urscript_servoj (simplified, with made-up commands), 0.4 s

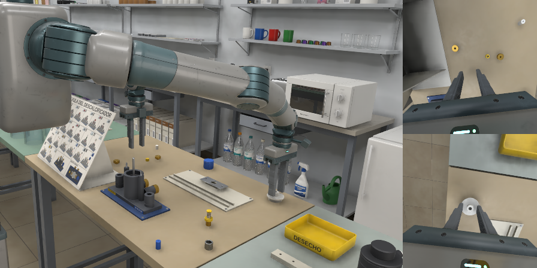R joints 80 27 -112 50 -79 64 -69, 759 -325 37, 0 0 -100, -100 0 0, 42. L joints 90 42 -116 112 -100 66 -17, 538 220 101, 0 0 -100, 100 1 0, 39. Torso joints 862. Base. Camera -276 -1027 590, 66 70 -28, 74 -67 5
right: servoj([1.4020, 0.4759, -1.9510, 0.8657, -1.3794, 1.1242, -1.1982])
right: rq_move(171)
left: servoj([1.5763, 0.7251, -2.0287, 1.9561, -1.7525, 1.1500, -0.2937])
left: rq_move(176)
set_torso([0.862])
set_base([0.000, 0.000, 0.0000])

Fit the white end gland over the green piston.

right: servoj([1.3905, 0.4690, -1.9496, 0.8503, -1.3809, 1.1167, -1.2087])
set_base([0.000, 0.000, -0.0003])
